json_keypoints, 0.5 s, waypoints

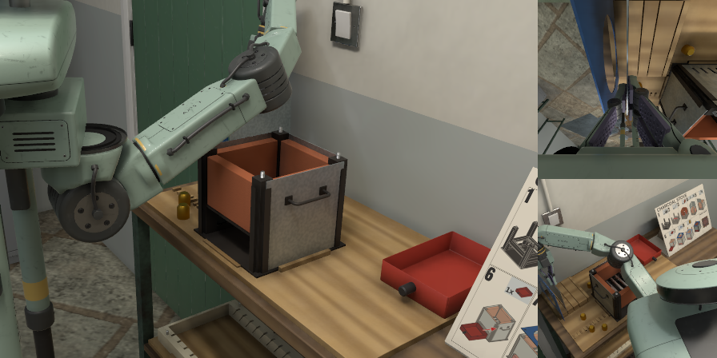R 578 423 204, -23 -11 -97, 42 -91 1, 1. Base. Camera 307 -939 600, 20 90 -39, 98 -21 4
{"arm": {"points": [605.5, 437.0, 320.4, 574.0, 432.9, 204.2, 582.8, 413.7, 204.4]}, "base": [0.0, 0.0, 0.000]}

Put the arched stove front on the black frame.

{"arm": {"points": [566.8, 411.4, 383.6, 557.6, 420.4, 263.9, 565.3, 401.9, 263.6]}, "base": [0.0, 0.1, 0.000]}
